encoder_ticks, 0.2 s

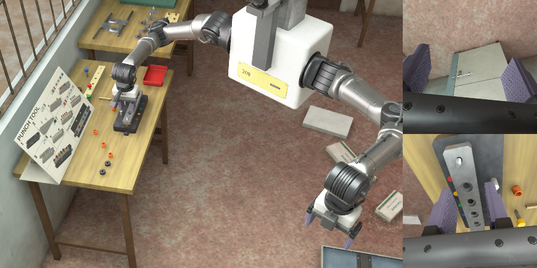R joints -24 60 15 122 -119 95 -9, 308 -478 94, -1 -1 -100, 49 -87 0, 38. L joints 123 53 -119 63 108 -98 6, 577 511 436, 0 0 -100, 0 100 0, 94. Torso joints 366. Base. Camera 1327 685 1428, -57 -44 -70, -62 78 2
1774,2732,2222,3434,691,3133,1948,38,3452,2651,699,2766,3273,934,2121,94,366,0,0,2048

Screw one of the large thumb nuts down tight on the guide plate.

1962,2732,2058,3386,684,3159,1984,38,3451,2652,699,2766,3273,934,2121,94,367,0,0,2048
